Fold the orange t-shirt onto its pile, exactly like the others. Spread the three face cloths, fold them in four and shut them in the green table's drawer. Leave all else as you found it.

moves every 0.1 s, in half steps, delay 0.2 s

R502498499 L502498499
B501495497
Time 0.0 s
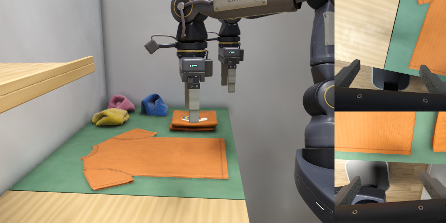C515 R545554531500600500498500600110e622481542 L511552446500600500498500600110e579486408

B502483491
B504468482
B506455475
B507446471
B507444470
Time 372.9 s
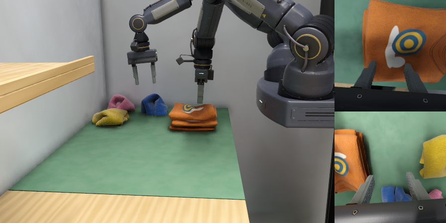C515 R475561602509600499401509512059e541469608 L529576587495600500512500599051e540464530

hold
hold
hold
L506512498
L510526498
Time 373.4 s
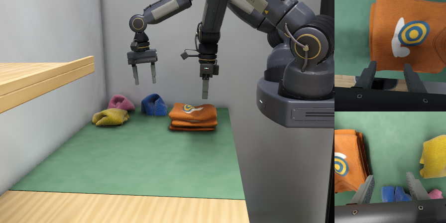C515 R475561602509600499401509512059e541469608 L533572584495600500512500599051e542460527

L513536501
L513538501
L515540500e491524521
L514540498500498500500
L513532499
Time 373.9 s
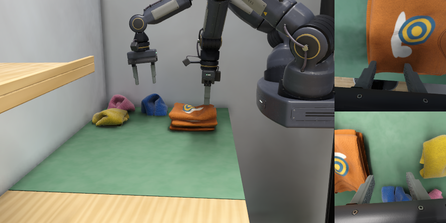C515 R475561602509600499401509512059e541469608 L535579584495600500512500599051e542463531

L511524500
L506512500
L503504497
L501500497
hold
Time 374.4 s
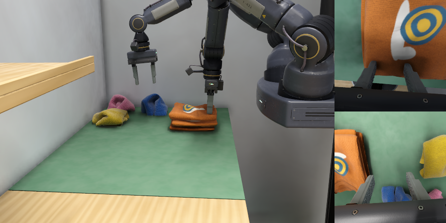C515 R475561602509600499401509512059e541469608 L537587584495600500511501599051e541467536

hold
L502502499
L502504499
L502506499
L501506497
L501504497
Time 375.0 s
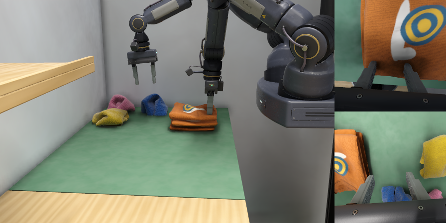C515 R475561602509600499401509512059e541469608 L537588584495600500511501599051e541467536

L501504497
L502504499
L502504499
L502504499
hold
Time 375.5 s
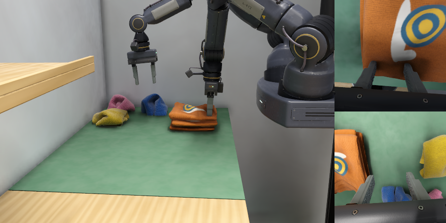C515 R475561602509600499401509512059e541469608 L537589584495600500511501599051e541468537

L502502499
L501504497
hold
L502504499
hold
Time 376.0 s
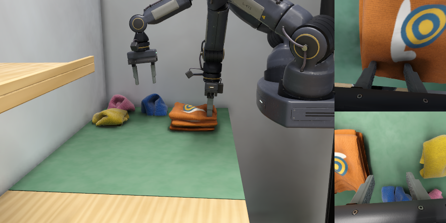C515 R475561602509600499401509512059e541469608 L537590584495600500511501599051e541469537

L502504499
L501504497
hold
hold
L501486497
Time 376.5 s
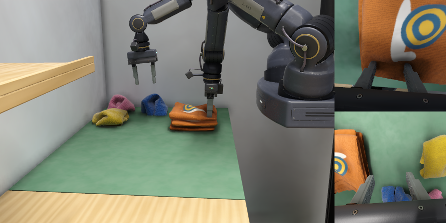C515 R475561602509600499401509512059e541469608 L537590584495600500511500599051e541469537

L501470497
L499458498
L497456499500502500500
L494464500
L489476500500500500504
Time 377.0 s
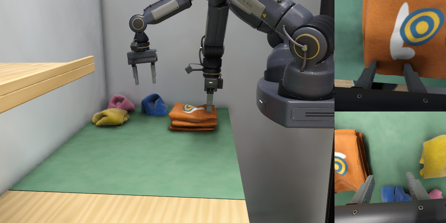C515 R475561602509600499401509512059e541469608 L537584584495600500511500599051e541466535

L476482505
L464488508500500500508
L456492509
L456494509501500502512
L461500509
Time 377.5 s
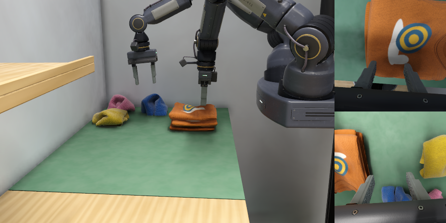C515 R475561602509600499401509512059e541469608 L530579586495600500512500599057e540464531

L467510509500500500505
L471524509
L474534511
L480536508
L485530506e483530505
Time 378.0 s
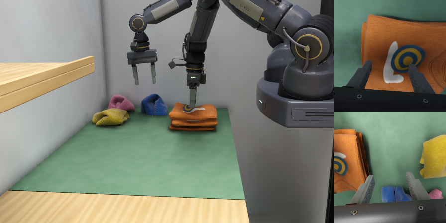C515 R475561602509600499401509512059e541469608 L521582588495600500512501599068e536470531

L492516501e487520501
L497504499503500501503
hold
hold
hold
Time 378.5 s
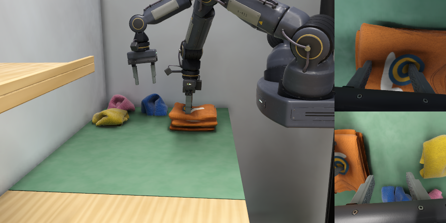C515 R475561602509600499401509512059e541469608 L517587590495600501512500599068e533476533

hold
L502498499500500500497
hold
hold
hold
hold
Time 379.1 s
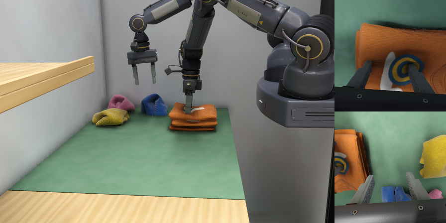C515 R475561602509600499401509512059e541469608 L517587590495600501512500599068e533475533

L502502499
L501504497
L501506497500500500503
L501506497
L502506499
L502506499
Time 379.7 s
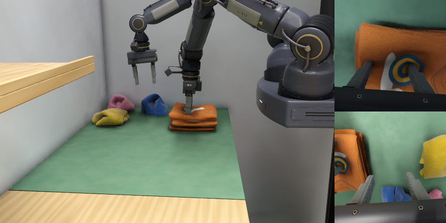C515 R475561602509600499401509512059e541469608 L517588590495600501512500599068e533476533

L502506499
L499506498
L499506498
L501508497
L502508499
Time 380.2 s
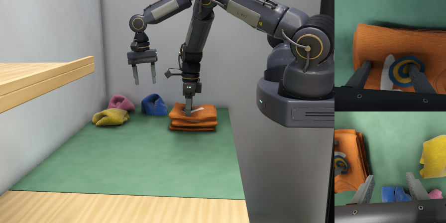C515 R475561602509600499401509512059e541469608 L517590590495600501512500599071e533477534

L502506499
hold
L501506497
L501506497500500500497
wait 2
L504504498498500501509
hold
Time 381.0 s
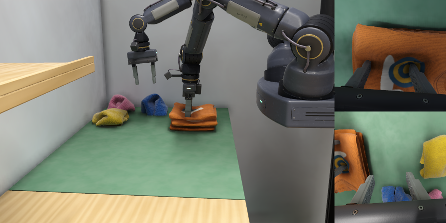C515 R475561602509600499401509512059e541469608 L517591590495600501512499599071e533478534

L501506497
hold
hold
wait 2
L503482497
L503458497
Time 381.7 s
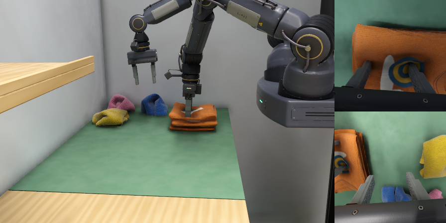C515 R475561602509600499401509512059e541469608 L517591590495600501512500599069e533478535

L504442498
L506438498
L505446491
L508456482499500498497
L512464465
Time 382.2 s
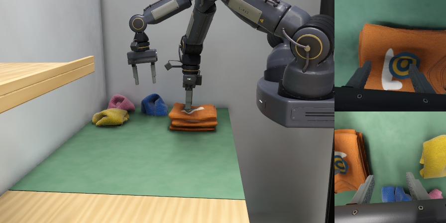C515 R475561602509600499401509512059e541469608 L517581590494600500512500599070e535471531

L513466447500500500495
L517470435
L518472428500500500497e508464439
L517476430
L516480433
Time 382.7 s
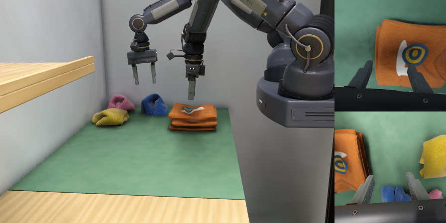C515 R475561602509600499401509512059e541469608 L520571579495600501512500599065e538461521

L515484446
L512488461
L506492478
hold
hold
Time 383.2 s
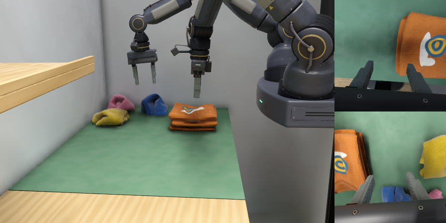C515 R475561602509600499401509512059e541469608 L524566564495600501512500599062e542454509

hold
R500500500499506503500 L501498491500500500497
R496502502497514503500 L498496484
R494502502497518503500 L497496477
R494504502497520503500 L497496477
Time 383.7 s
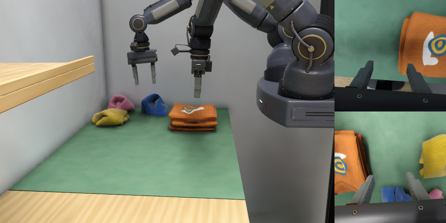C515 R475561602508600498401508515059e541468608 L524566562495600500512500599062e542453507

R494504502495524504500e495506498 L497496476
R493506503495526504497 L497494471
R490506502495526504500 L496494469
R490504502496526506500 L494494470500500500497
R490504502494528507500 L495496467
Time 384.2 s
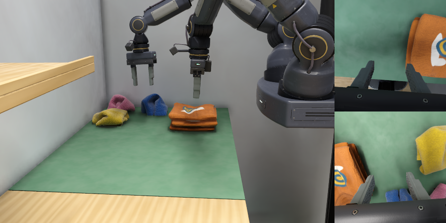C515 R473563602504600493406506535059e541469608 L522565555495600500512500599059e543452502

R491506504493530505500 L497494465
R489508505493530505500 L494494464
R488508503494532507497 L494494464500500500497
R489506505496532506500 L494494464
R489506505496530506500 L495494465
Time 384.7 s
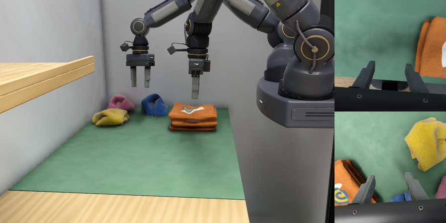C515 R469565603497599487419505558053e541470610 L520564547495600500512500599052e545450496

R489508505496530506500 L494496464
R490508502496530506500 L496496463
R490508502496528506500 L496496463
R491508504496526506497 L495496465501500502496
R489510505499528507500 L494496464
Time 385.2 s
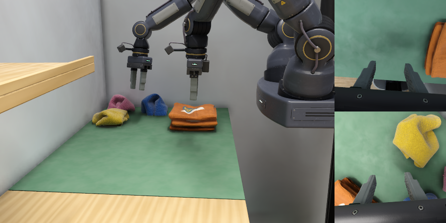C515 R466567604488598486438504578053e541469610 L519563537495600501512500599053e548449489

R487510505499530507495 L494496459500500500494e507500469
R488510503499530507500 L494496457e507502469
R487512505499532509500 L493496455e510500472
R486514503499532509500 L492496454e513498473
R487514505499532509500 L491498452500498500497e513500473
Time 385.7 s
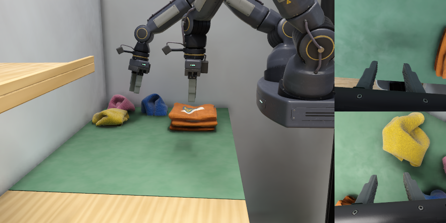C515 R462571606478597488461502592048e540470608 L516562527495600501512500599047e551448481

R487516505501532508500 L491498452e511500474
R487514505501532508500 L493498451498500501500
R486512503501530508497 L493496455
R489514505501528508500 L494498457500500500497
R491512504501524508500 L494498464
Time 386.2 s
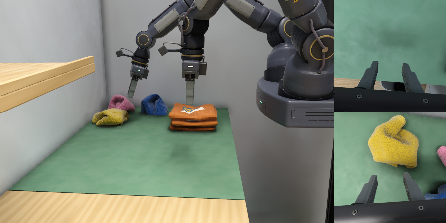C515 R458575607469595497490500599048e539471603 L514561514495600501512500599044e555447474

R491510506500520506500 L495496467
R493506503500516504500 L497496476
R496504502500514504500 L499498481
R498502501
L501498497
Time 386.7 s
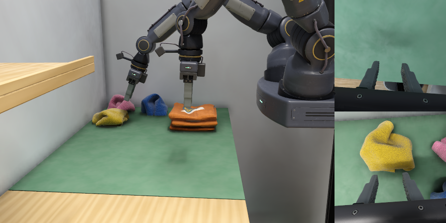C515 R455578608463593504510500600045e537474596 L512561505495600501511499599041e558447470

hold
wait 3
R504498500
R505498502 L502498504
hold
hold
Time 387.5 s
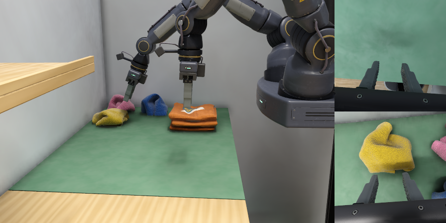C515 R455578608463593504512500599045e537474595 L512561504495600501511500599041e558447469

L502500499
hold
R503506501500500500497
R503516501500500496500
R504528500500500494500
R505534502499500492500
